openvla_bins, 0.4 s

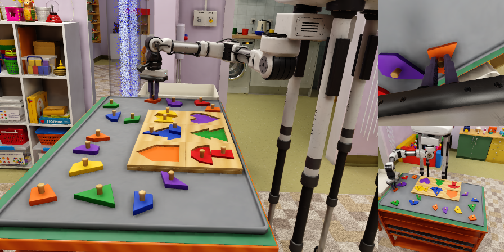R -156 -133 1389, -4 94 34, -93 -16 34, 13. Base. Camera 388, 4 -94 -34

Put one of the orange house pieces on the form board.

129 117 117 128 120 125 0 128 128 128
